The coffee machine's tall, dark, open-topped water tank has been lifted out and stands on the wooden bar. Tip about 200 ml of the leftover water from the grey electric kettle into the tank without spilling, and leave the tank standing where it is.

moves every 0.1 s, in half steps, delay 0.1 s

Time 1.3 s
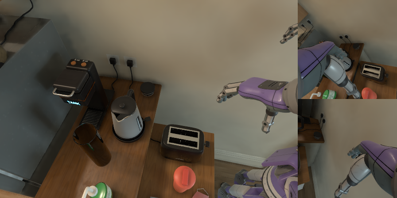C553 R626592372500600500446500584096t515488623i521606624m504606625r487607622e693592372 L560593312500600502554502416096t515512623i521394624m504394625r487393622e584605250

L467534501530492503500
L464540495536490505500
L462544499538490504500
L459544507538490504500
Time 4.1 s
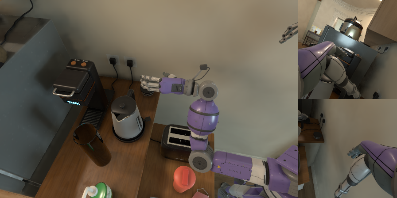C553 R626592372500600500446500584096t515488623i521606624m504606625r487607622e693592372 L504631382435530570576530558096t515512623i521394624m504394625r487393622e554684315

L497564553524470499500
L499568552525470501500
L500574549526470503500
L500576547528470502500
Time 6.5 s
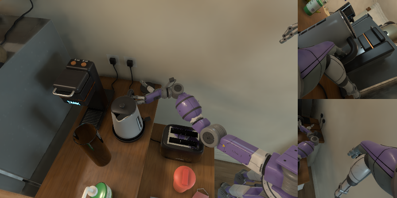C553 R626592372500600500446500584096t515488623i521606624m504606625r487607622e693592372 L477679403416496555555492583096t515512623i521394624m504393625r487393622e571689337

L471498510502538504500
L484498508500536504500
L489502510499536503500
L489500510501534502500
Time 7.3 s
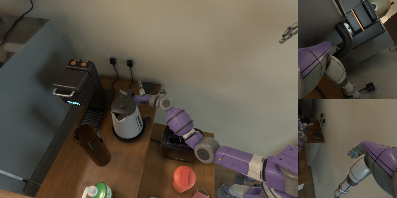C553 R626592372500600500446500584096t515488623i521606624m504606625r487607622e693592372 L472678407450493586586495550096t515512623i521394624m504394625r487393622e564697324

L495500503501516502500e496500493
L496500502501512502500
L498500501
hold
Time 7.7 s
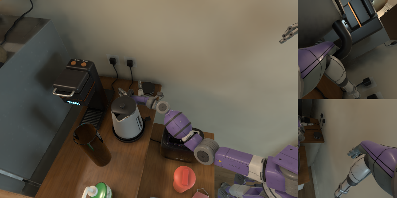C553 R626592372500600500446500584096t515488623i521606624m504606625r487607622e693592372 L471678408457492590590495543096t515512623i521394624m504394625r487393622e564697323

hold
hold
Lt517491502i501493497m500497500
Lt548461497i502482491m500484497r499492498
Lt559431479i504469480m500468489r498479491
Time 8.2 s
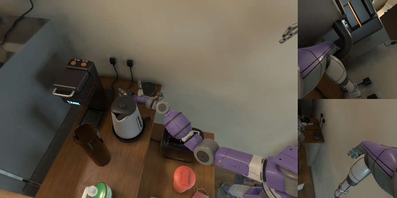C553 R626592372500600500446500584096t515488623i521606624m504606625r487607622e693592372 L471678408457492590590495543096t536501625i522387621m504388625r487391621e564696323

Lt537412459i505470477m500468485r497474486
Lt498422456m500472481r496474481
Lt481451471i502493493m500485488
Lt482475484m501493494r499495496
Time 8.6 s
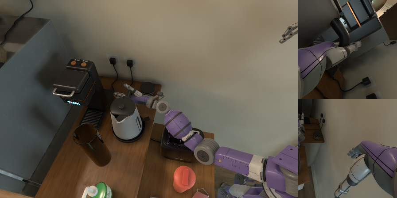C553 R626592372500600500446500584096t515488623i521606624m504606625r487607622e693592372 L472677409457493590590497543048t578418585i526358599m504350605r483359602e564696323

Lt488487495i499519513m501503503
Lt479491504i496571519m500550522r501524516
Lt472502513i495598486m500599502r505577513
Lt463512514i497576452m501598459r506599474
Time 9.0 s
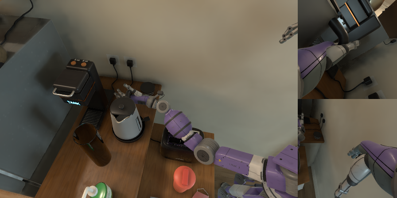C553 R626592372500600500446500584096t515488623i521606624m504606625r487607622e693592372 L471678408457495590590498543012t573419589i523403619m504380623r484374613e563696323

Lt466511509i499534453m502558443r505572440
Lt479511505i500505477m501515462
Lt491504500i499500493m500501488
Lt498502499i499500495m500500493r501499493
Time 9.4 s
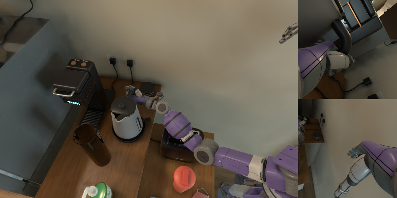C553 R626592372500600500446500584096t515488623i521606624m504606625r487607622e693592372 L471678408457493590590496542000t535433602i521460568m506461569r490463561e563696323

Lt499502499i499499495m500499495r501499496
Lt500501500i499499495m500500497r500499496
L500500500496500500500t500502501i500498495m500499498
L498502501489498501500t499501500i500497495m500499498r500499497
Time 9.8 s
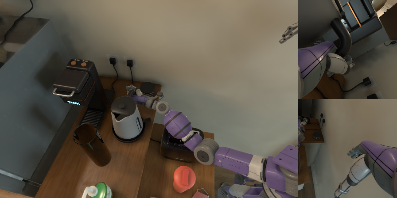C553 R626592372500600500446500584096t515488623i521606624m504606625r487607622e693592372 L471678408457493590590496543000t535434601i520460565m506461565r490463559e564696323

L496502502484498503500m500499497
L497502504479498503500t499500500i500496496m500498497
L497500504473498504500i500495497
L498492505471498505500i501495497r500498498
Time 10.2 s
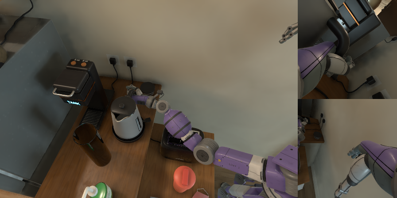C553 R626592372500600500446500584096t515488623i521606624m504606625r487607622e693592372 L470680409455504589589504545000t535435602i520459563m506461565r490464559e562695323

L493458508476498505500
L488418508
L486392503492500502500r499497497
L486394498496502500500
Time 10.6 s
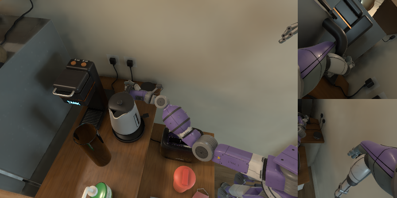C553 R626592372500600500446500584096t515488623i521606624m504606625r487607622e693592372 L468667410454506589589507545000t535435602i521459563m506461566r491464560e560687325

L493396490499502498500i500495497m499497496r499496497
L501398484504502498500
L506398479505502497500e484460490
L508398476508502498500m499496496r499495496e483460488
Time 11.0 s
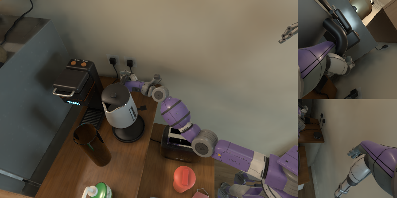C553 R625592372500600500446500584096t515488623i521606624m504606625r487607622e693592372 L467648407456498590590501544000t535435602i521458564m505461566r490464560e559680326

L509398469512502497500
R504500498 L508406467513504496500m499496495
L512422470509514496500i500495496r499495495
L518444473505522496500m500496495r499495495
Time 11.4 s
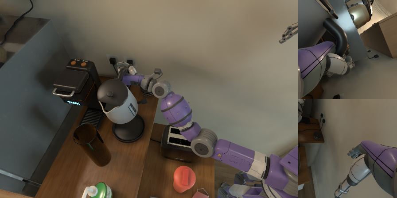C553 R626592372500600500446500584096t515488623i521606624m504606625r487607622e693592372 L468627400460483590592490539000t535435602i521458564m505460565r490463560e556674323

L520460472503528496500
L523464475504530498500m500495495r500495496
L523468475502530499500
L524468477500530500500
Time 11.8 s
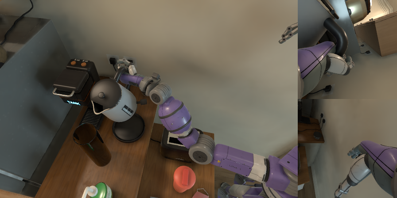C553 R625592372500600500446500584096t515488623i521606624m504606625r487607622e693592372 L472620395476476594596484521000t535435602i521458564m505460565r490463559e553674317

L523468475502530499500i500496496m500495495r499495496
L523466473502530499500e483476455
L519466466505526497500i500496495e486480458
L517466458511520495500e489490463
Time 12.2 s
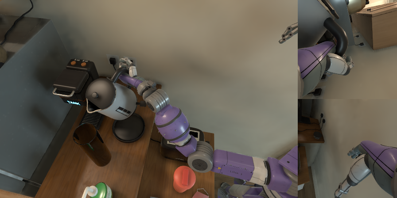C553 R625592372500600500446500584096t515488623i521606624m504606625r487607622e693592372 L477613389496466594598480497000t535435602i520458564m505460564r490462559e549673307

L512468452515514490500m500495495r500495496
L507468450517508489500
L496460451519504489500
L486454453519504489500
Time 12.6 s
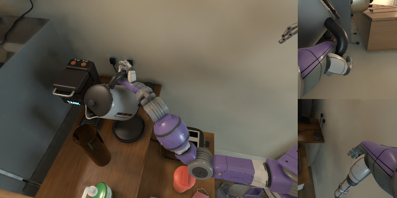C553 R625592372500600500446500584096t515488623i521606624m504606625r487607622e693592372 L478606379498450587595471485000t534435602i520458563m505460564r490462558e548675303

L483452455522504489500
L481454456522502489500m500495495
L480458459521502488500
L481462460522502487500
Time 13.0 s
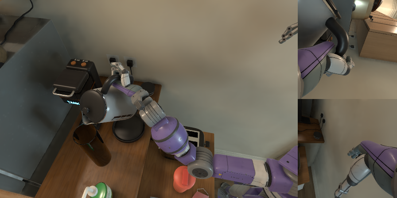C553 R625592372500600500446500584096t515488623i521606624m504606625r487607622e693592372 L473598369494436577591465478000t534435602i520458563m505460564r490462558e548673303

L482468469522500487500m500495496
L484472472522500487500
L486474476521498488500r500496498
L489476478517498489500
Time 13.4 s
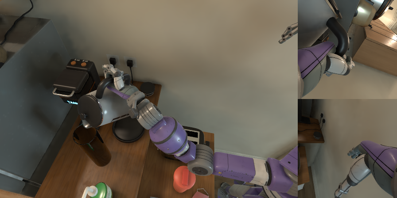C553 R625592372500600500446500584096t515488623i521606624m504606625r487607622e693592372 L468592361486423562586460469000t534435602i520458564m505459563r490462557e548670306

L492480484514498493500
L495484489513500494500i501496496
L498490496r500497499
L502492499
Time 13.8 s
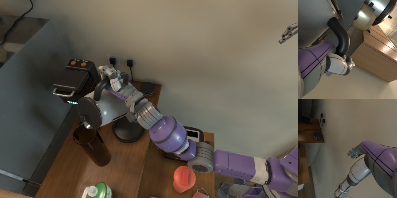C553 R625592372500600500446500584096t515488623i521606624m504606625r487607622e693592372 L466590359482418554584458466000t534435602i521458564m505459563r490462557e549670307

hold
Lm501496497
Lr500497500
hold
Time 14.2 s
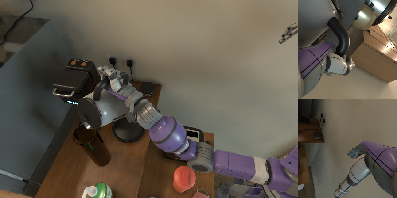C553 R625592372500600500446500584096t515488623i521606624m504606625r487607622e693592372 L466590358482418555584458466000t534435602i521458564m506459564r490462557e549670307

Lr500498500
hold
Lm500497497
hold
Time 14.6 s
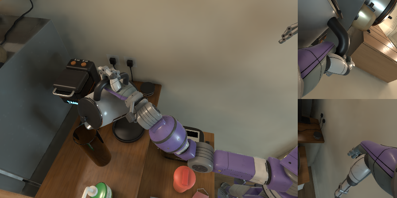C553 R625592372500600500446500584096t515488623i521606624m504606625r487607622e693592372 L466590358482418555584458466000t534435602i521458564m506459564r490462558e549670307

hold
Lr500499500
Li501497495
hold
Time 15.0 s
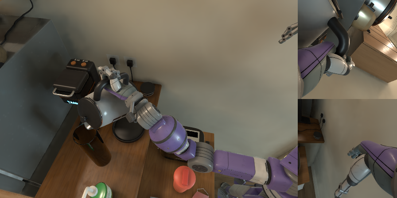C553 R625592372500600500446500584096t515488623i521606624m504606625r487607622e693592372 L466590358482418555584458466000t534435602i521458564m505459564r490462558e549670307

Lm500498498
hold
hold
hold
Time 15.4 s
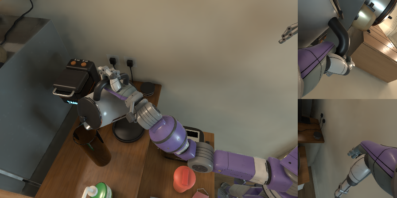C553 R625592372500600500446500584096t515488623i521606624m504606625r487607622e693592372 L466590358482418555584458466000t534435602i521458564m505459563r490462558e549670307

hold
Li500497495
hold
hold
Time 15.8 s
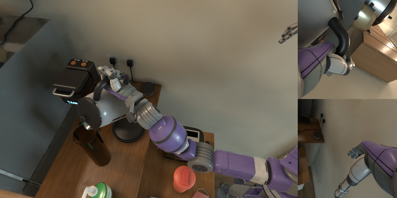C553 R625592372500600500446500584096t515488623i521606624m504606625r487607622e693592372 L466590358482418555584458466000t534435602i520458564m505459563r490462558e549670307

Lr499499500
Lm501498499
hold
hold
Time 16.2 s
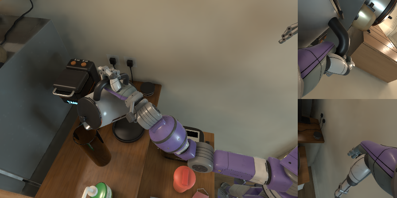C553 R625592372500600500446500584096t515488623i521606624m504606625r487607622e693592372 L466590359482418555584458466000t534435602i520458563m506459564r489462559e549670307

Lm500499499
Lr501500500
hold
Li501497496
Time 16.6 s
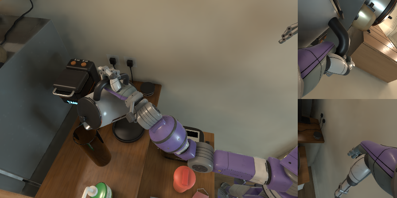C553 R625592372500600500446500584096t515488623i521606624m504606625r487607622e693592372 L466590358482418555584458466000t534435602i520458563m506460564r490462559e549670307

hold
hold
hold
Lr500499499
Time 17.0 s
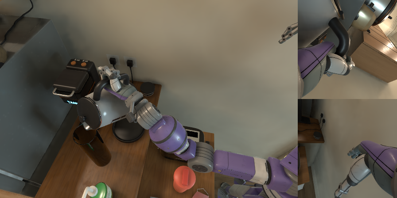C553 R625592372500600500446500584096t515488623i521606624m504606625r487607622e693592372 L466590358482418555584459466000t534435602i521458564m506460564r490462559e549670307

hold
Lm500499499
hold
hold
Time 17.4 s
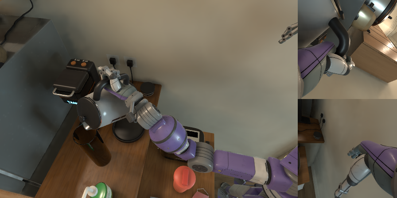C553 R625592372500600500446500584096t515488623i521606624m504606625r487607622e693592372 L466590358482418555584459466000t534435602i521458564m505460564r490462559e549670307

hold
hold
hold
Lr499500499
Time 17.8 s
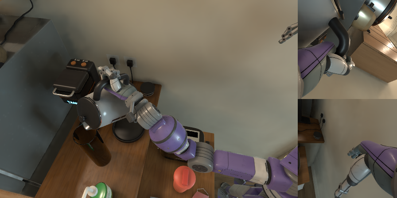C553 R625592372500600500446500584096t515488623i521606624m504606625r487607622e693592372 L466590359482418555584459466000t534435602i521458564m505460564r490462559e549670307

Lm500499500
L499488498501500497500
L489482492505500491500
L482478486507500488500r500499499
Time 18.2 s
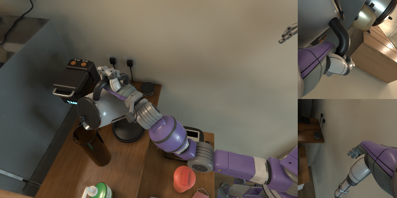C553 R625592372500600500446500584096t515488623i521606624m504606625r487607622e693592372 L464590358479418553583457465000t534435602i521458564m505460564r489463558e549669308

L485480483510500488500
L486484480511500490500
L486482480511500490500r501499500
L487478478509498491500
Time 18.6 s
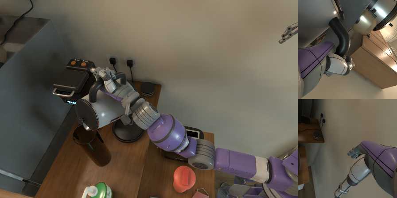C553 R625592372500600500446500584096t515488623i521606624m504606625r487607622e693592372 L461588354474416547580454462000t534435602i521458564m505460564r490462558e549666309

L487476478511500490500
L487478478511500490500
L488478479511500490500
L485478478511500490500
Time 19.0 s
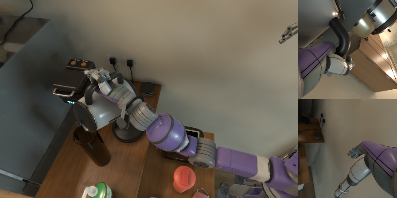C553 R625592372500600500446500584096t515488623i521606624m504606625r487607622e693592372 L457584349468414540577452458000t534435602i521458564m505460564r490462559e549661309

L485478478513500489500
L489480481511500490500
hold
Lm500500499r499500499
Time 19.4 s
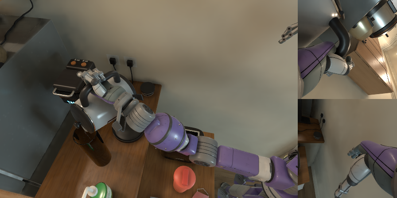C553 R625592372500600500446500584096t515488623i521606624m504606625r487607622e693592372 L454582345465413535575451455000t534435602i521458564m505460564r490462559e549657309

hold
L502492499
hold
hold
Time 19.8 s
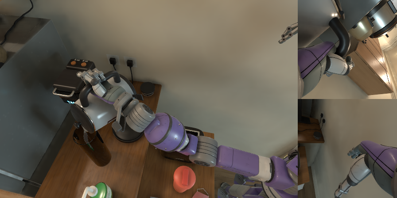C553 R625592372500600500446500584096t515488623i521606624m504606625r487607622e693592372 L454582345465413535575451455000t534435602i521458564m505460564r490462558e549657309

hold
hold
Lm500499500r501500499
hold
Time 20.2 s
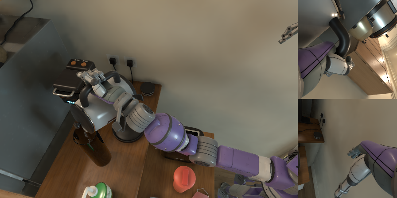C553 R625592372500600500446500584096t515488623i521606624m504606625r487607622e693592372 L454582345465413535575451455000t534435602i521458564m505460564r490463558e549657309

hold
Lr500499500
hold
hold
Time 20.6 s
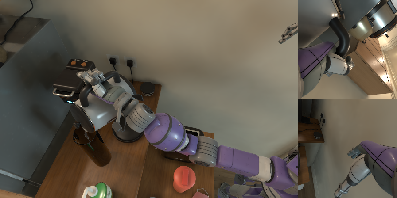C553 R625592372500600500446500584096t515488623i521606624m504606625r487607622e693592372 L454582345465413535575451455000t534435602i521458564m505460564r490462559e549657309

hold
hold
Lm501499499
hold
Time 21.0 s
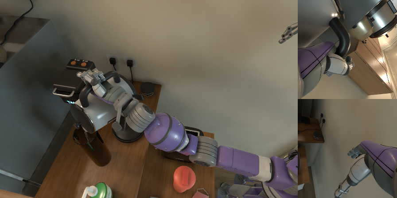C553 R625592372500600500446500584096t515488623i521606624m504606625r487607622e693592372 L454582345465413535575451455000t534435602i521458564m505460564r490462559e549657309

hold
hold
hold
Lm499499499
